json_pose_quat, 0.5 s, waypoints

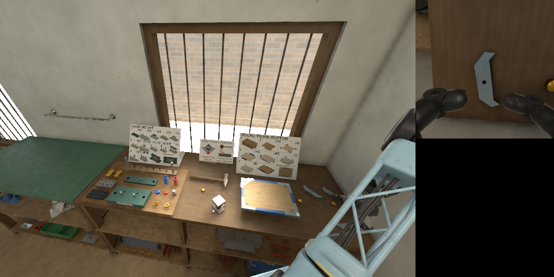R 319 -635 74, -1 1 -100, 95 -32 -1, 44, tips 0 -34 158, 30 125 157, 0 33 160, -30 124 157. Base. Head -12 33. Camera 27 184 871, 82 -18 -55, -21 -98 0
{"arm": {"position": [0.319, -0.635, 0.074], "rotation": [0.004, -0.814, -0.581, 0.001], "gripper": 0.044, "thumb": [0.000, -0.034, 0.158], "index": [0.030, 0.125, 0.157], "middle": [0.000, 0.033, 0.160], "ring": [-0.030, 0.124, 0.157]}, "base": [0.000, 0.000, 0.000], "head": [-0.212, 0.584]}

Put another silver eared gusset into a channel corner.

{"arm": {"position": [0.316, -0.643, 0.009], "rotation": [0.004, -0.813, -0.583, 0.001], "thumb": [0.000, -0.035, 0.158], "index": [0.030, 0.124, 0.157], "ring": [-0.030, 0.124, 0.158]}}
